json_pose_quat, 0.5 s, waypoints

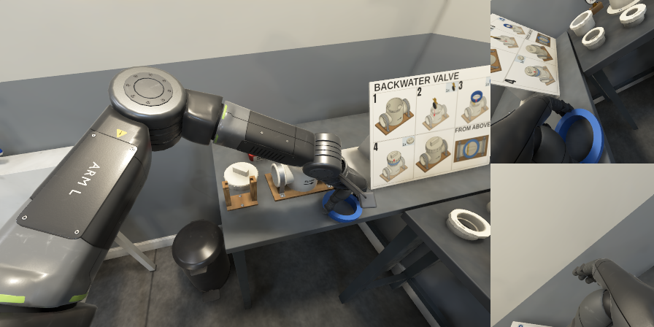R 439 -470 381, 98 0 -21, -1 -100 -1, 96, tips 15 -12 123, 21 106 124, 4 106 125, -13 107 122, -28 104 102. L 529 -104 26, 0 0 -100, -65 76 0, 91, tips 15 4 125, 24 -102 125, 6 -102 126, -9 -40 61, -21 -40 56. Base. Head 18 33. Camera 163 25 466, 69 26 -67, 30 -95 -5
{"right": {"position": [0.439, -0.470, 0.381], "rotation": [0.004, -0.779, 0.007, -0.627], "gripper": 0.096, "thumb": [0.015, -0.012, 0.123], "index": [0.021, 0.106, 0.124], "middle": [0.004, 0.106, 0.125], "ring": [-0.013, 0.107, 0.122], "little": [-0.028, 0.104, 0.102]}, "left": {"position": [0.529, -0.104, 0.026], "rotation": [0.003, -0.345, 0.939, 0.001], "gripper": 0.091, "thumb": [0.015, 0.004, 0.125], "index": [0.024, -0.102, 0.125], "middle": [0.006, -0.102, 0.126], "ring": [-0.009, -0.040, 0.061], "little": [-0.021, -0.040, 0.056]}, "base": [0.000, 0.000, 0.000], "head": [0.312, 0.575]}

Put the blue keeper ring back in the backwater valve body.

{"right": {"rotation": [0.004, -0.779, 0.006, -0.627]}, "left": {"position": [0.529, -0.104, 0.048], "rotation": [0.002, -0.353, 0.935, 0.001], "gripper": 0.076, "thumb": [0.017, -0.035, 0.124], "index": [0.022, -0.081, 0.129], "middle": [0.006, -0.083, 0.126], "ring": [-0.010, -0.041, 0.058], "little": [-0.021, -0.040, 0.053]}}
